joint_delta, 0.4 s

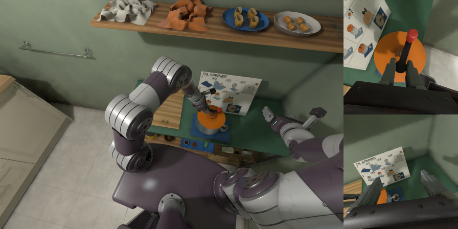R joints 40 -13 29 138 -52 -41 -155, 403 -325 449, 87 -5 -49, -7 -100 -2, 94. L joints -18 22 51 78 77 29 55, 464 -56 249, 17 -56 -81, -96 -29 0, 27. Torso joints 886. Base. Camera 4 20 925, 46 16 -87, 32 -95 0

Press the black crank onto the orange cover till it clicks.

R501500500501498499501500 L441564467449511478545473 B500500500
